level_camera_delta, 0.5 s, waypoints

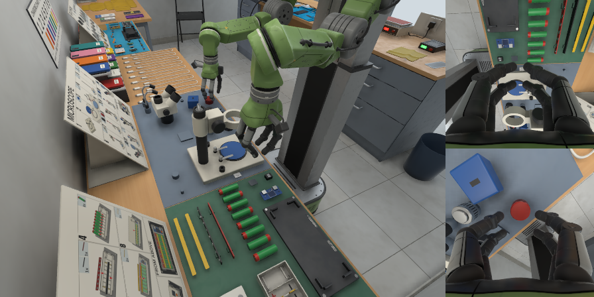R -49 562 936, 0 100 0, 34 0 94, 51, tips 18 -33 146, 18 34 147, -18 33 146, -18 -33 147. L 88 416 431, 0 100 0, -93 0 -36, 10, tips 19 13 146, 18 -13 146, -18 -13 146, -18 13 147. Base. Camera 614, 0 70 72, 100 0 0

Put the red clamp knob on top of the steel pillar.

R503533499500501500501t500500500i500499500m500500500r500500500 L500500500t500500500i500500500m500500501r500500499 B500500500
